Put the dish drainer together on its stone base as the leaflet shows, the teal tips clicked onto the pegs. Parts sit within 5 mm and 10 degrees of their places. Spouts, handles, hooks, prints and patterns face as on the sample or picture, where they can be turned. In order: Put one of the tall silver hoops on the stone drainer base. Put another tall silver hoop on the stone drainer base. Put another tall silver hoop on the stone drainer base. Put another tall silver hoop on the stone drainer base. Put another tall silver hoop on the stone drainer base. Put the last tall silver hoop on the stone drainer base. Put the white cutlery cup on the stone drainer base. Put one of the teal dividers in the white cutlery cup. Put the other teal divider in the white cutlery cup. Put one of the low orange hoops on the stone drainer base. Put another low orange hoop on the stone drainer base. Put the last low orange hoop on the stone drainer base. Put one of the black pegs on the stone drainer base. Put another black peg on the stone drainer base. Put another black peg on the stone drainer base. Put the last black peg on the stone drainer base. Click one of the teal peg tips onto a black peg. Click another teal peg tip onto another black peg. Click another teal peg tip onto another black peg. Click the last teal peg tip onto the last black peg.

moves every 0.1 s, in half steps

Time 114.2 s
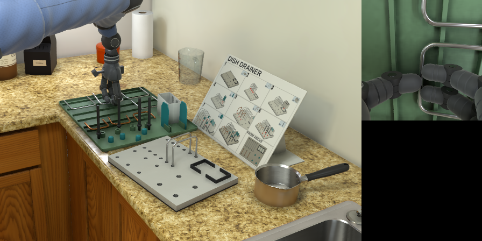C525 R441710723500600500451500587000t500488659i515509660m485509660e462576625

R497490499
R497480499
R497464499
R497452499e496470501
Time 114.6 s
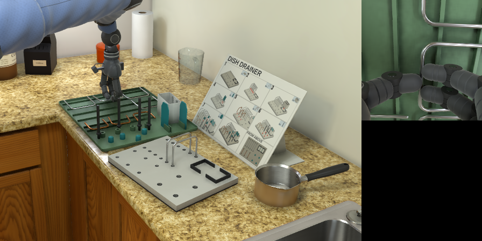C525 R441706723500600500451500587000t500489659i515509661m485509660e463574625

R497436497
R497422497
R499412496
R500404494
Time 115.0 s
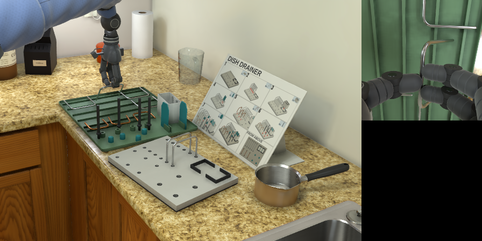C525 R441688722500600500451500587000t500489659i515509661m485510660e465563623

R505400485e506438487
R508398477497498499500
R516398464497498497500
R522406453495498498500
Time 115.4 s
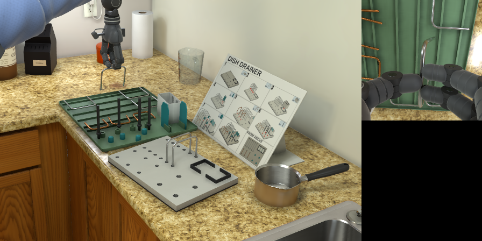C525 R444667717501600499450501587000t500489659i515509661m485509660e469548617

R536420437492498497500
R539434425492496497500e525432458
R545450416492496495500e521424453
R551462410490496495500e528440451
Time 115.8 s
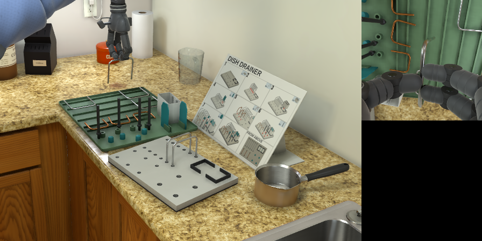C525 R454655701505600495448507585000t500489659i515509661m485509660e476533606

R552476403490496495500e539464451
R554486402490496495500e543476449
R556492401489496494500e542482447
R554494402489494494500e540484448
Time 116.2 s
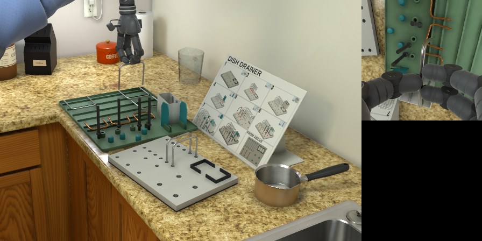C525 R466652680509599489446514583000t500489659i515509661m485509660e486525593

R554494402490494495500e539484446
R555494399490496495500e538484444
R555496399489496494500e537486445
R554494402491496493500e535488446
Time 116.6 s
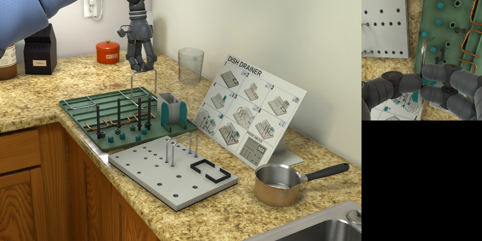C525 R478651659513598483443521580000t500489659i515509661m485509660e494520580

R554496402491496493500e534490444
R554494402490494495500e533490440
R552500403490494495500e530494443
R553506404489496494500e528498446
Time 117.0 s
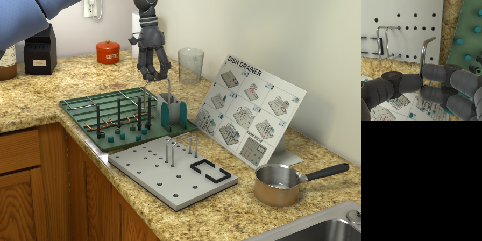C525 R489651640516596479441527576000t500489659i515509661m485509660e502517566

R551518410491496493500e529508452
R547534415492496495500e530518461
R538552427492498497500e529530474
R531566441494498496500e525540488
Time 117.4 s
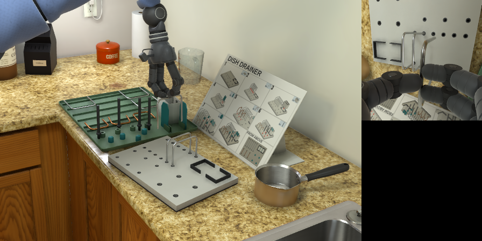C525 R500661620520594474440533573000t500489659i515509661m485509660e508520556

R522576457e523550500
R513574473497498497500e520550507
R504566483e514546514
R499550492e510538513
